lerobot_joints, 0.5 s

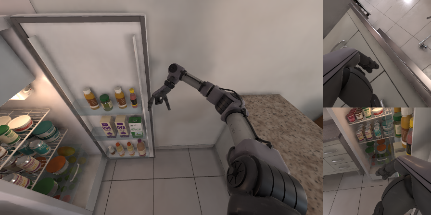R joints 15 76 78 118 -89 0, 419 -531 1013, -32 66 -68, 95 22 -24, 96, tips 15 -13 123, 26 104 125, 5 106 125, -11 40 66, -27 38 59. L joints 0 5 89 100 49 -7, 548 395 775, 97 20 -11, 20 -98 -2, 96, tips 15 10 123, 26 -102 126, 5 -104 125, -16 -104 122, -39 -100 105. Torso joints 480. Base. Camera 194 -75 1517, 30 -65 -70, -91 -41 0
{"right_j1.pos": 15.4, "right_j2.pos": 75.6, "right_j3.pos": 78.0, "right_j4.pos": 117.6, "right_j5.pos": -88.9, "right_j6.pos": 0.4, "right_grip.pos": 100, "right_thumb_x.pos": 14.7, "right_thumb_y.pos": -12.5, "right_thumb_z.pos": 122.8, "right_index_x.pos": 25.7, "right_index_y.pos": 103.6, "right_index_z.pos": 125.0, "right_middle_x.pos": 5.0, "right_middle_y.pos": 106.4, "right_middle_z.pos": 125.5, "right_ring_x.pos": -11.3, "right_ring_y.pos": 39.8, "right_ring_z.pos": 65.8, "right_little_x.pos": -27.0, "right_little_y.pos": 37.6, "right_little_z.pos": 59.5, "left_j1.pos": 0.1, "left_j2.pos": 5.2, "left_j3.pos": 88.7, "left_j4.pos": 100.0, "left_j5.pos": 48.9, "left_j6.pos": -6.8, "left_grip.pos": 100, "left_thumb_x.pos": 15.1, "left_thumb_y.pos": 9.7, "left_thumb_z.pos": 123.5, "left_index_x.pos": 25.5, "left_index_y.pos": -101.8, "left_index_z.pos": 125.6, "left_middle_x.pos": 5.0, "left_middle_y.pos": -103.9, "left_middle_z.pos": 125.2, "left_ring_x.pos": -15.9, "left_ring_y.pos": -103.5, "left_ring_z.pos": 122.1, "left_little_x.pos": -39.2, "left_little_y.pos": -99.6, "left_little_z.pos": 104.5, "t1.pos": 479.6, "forward.pos": 0.0, "left.pos": 0.0, "turn_left.pos": 0.0}

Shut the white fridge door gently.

{"right_j1.pos": 21.9, "right_j2.pos": 75.3, "right_j3.pos": 56.2, "right_j4.pos": 111.3, "right_j5.pos": -80.9, "right_j6.pos": 1.7, "right_grip.pos": 100, "right_thumb_x.pos": 14.8, "right_thumb_y.pos": -12.6, "right_thumb_z.pos": 122.7, "right_index_x.pos": 26.2, "right_index_y.pos": 105.7, "right_index_z.pos": 124.9, "right_middle_x.pos": 5.0, "right_middle_y.pos": 105.8, "right_middle_z.pos": 125.4, "right_ring_x.pos": -11.5, "right_ring_y.pos": 40.1, "right_ring_z.pos": 65.7, "right_little_x.pos": -27.2, "right_little_y.pos": 37.6, "right_little_z.pos": 59.3, "left_j1.pos": 0.1, "left_j2.pos": 5.2, "left_j3.pos": 88.7, "left_j4.pos": 99.9, "left_j5.pos": 49.0, "left_j6.pos": -6.8, "left_grip.pos": 100, "left_thumb_x.pos": 14.9, "left_thumb_y.pos": 10.6, "left_thumb_z.pos": 123.5, "left_index_x.pos": 25.7, "left_index_y.pos": -103.8, "left_index_z.pos": 124.6, "left_middle_x.pos": 5.0, "left_middle_y.pos": -103.2, "left_middle_z.pos": 125.6, "left_ring_x.pos": -15.8, "left_ring_y.pos": -103.6, "left_ring_z.pos": 122.1, "left_little_x.pos": -39.3, "left_little_y.pos": -101.2, "left_little_z.pos": 103.4, "t1.pos": 479.5, "forward.pos": 0.0, "left.pos": 0.0, "turn_left.pos": 0.0}
